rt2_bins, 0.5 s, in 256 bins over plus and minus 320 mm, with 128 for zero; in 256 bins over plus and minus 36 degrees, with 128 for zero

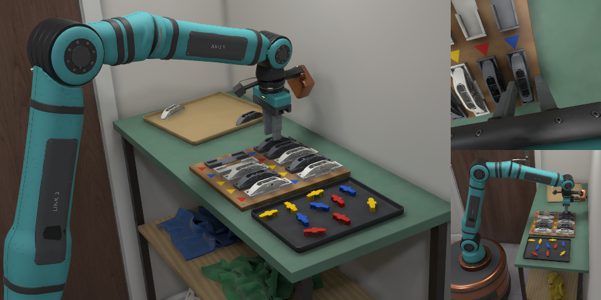R 757 194 50, 0 7 -100, -5 100 7, 31. Camera -30 -1305 761, 36 84 -40, 90 -43 -9

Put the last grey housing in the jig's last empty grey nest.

0 133 175 132 120 112 139 183
